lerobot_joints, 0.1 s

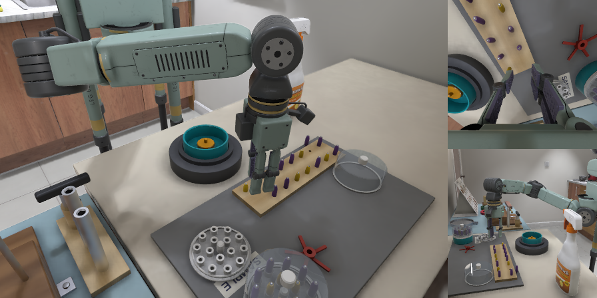R joints 34 107 -80 94 -71 98 -19, 720 138 89, -1 0 -100, 99 -15 -1, 34. Torso joints 618. Base. Camera 1065 -94 456, -73 34 -60, 40 92 2
{"j1.pos": 34.0, "j2.pos": 107.2, "j3.pos": -80.4, "j4.pos": 93.8, "j5.pos": -71.4, "j6.pos": 98.2, "j7.pos": -18.8, "grip.pos": 29, "t1.pos": 617.8, "forward.pos": 0.0, "left.pos": 0.0, "turn_left.pos": 0.0}

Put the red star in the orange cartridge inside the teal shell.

{"j1.pos": 27.6, "j2.pos": 105.6, "j3.pos": -84.2, "j4.pos": 82.2, "j5.pos": -75.2, "j6.pos": 97.5, "j7.pos": -25.1, "grip.pos": 29, "t1.pos": 617.8, "forward.pos": 0.0, "left.pos": 0.0, "turn_left.pos": 0.0}
